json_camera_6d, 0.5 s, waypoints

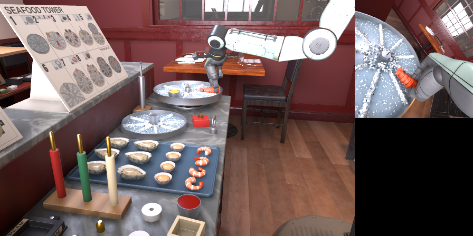R 165 -138 1256, 18 91 38, -8 -37 93, 17, tips 19 29 148, 21 79 151, 8 53 81, -13 50 72. Base. Camera 404, 0 -93 -36
{"arm": {"position": [0.165, -0.138, 1.256], "rotation": [-0.981, 0.194, -0.005, -0.078, -0.371, 0.925], "gripper": 0.017, "thumb": [0.019, 0.029, 0.148], "index": [0.021, 0.079, 0.151], "middle": [0.008, 0.053, 0.081], "ring": [-0.013, 0.050, 0.072]}, "base": [0.000, 0.000, 0.000]}

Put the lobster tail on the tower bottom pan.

{"arm": {"position": [0.165, -0.135, 1.257], "rotation": [-0.981, 0.193, -0.007, -0.079, -0.371, 0.925], "gripper": 0.020, "thumb": [0.019, 0.027, 0.148], "index": [0.021, 0.081, 0.151], "middle": [0.008, 0.053, 0.082], "ring": [-0.013, 0.050, 0.071]}, "base": [0.000, 0.000, 0.000]}
